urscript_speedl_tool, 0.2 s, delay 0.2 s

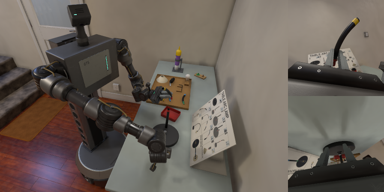R 104 814 546, 18 74 64, -97 0 26, 44. L 158 608 785, 70 -44 -57, -44 36 -82, 14. Base. Camera 863, 0 62 79, 100 0 0

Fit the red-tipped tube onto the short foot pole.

speedl(in_tool([0.000, 0.000, 0.000, 0.00, 0.00, 0.00]), a=5) # right
rq_move(154) # right
speedl(in_tool([-0.053, 0.089, -0.014, 0.41, -0.38, -0.20]), a=5) # left
rq_move(255) # left
set_base([0.000, 0.000, 0.00])
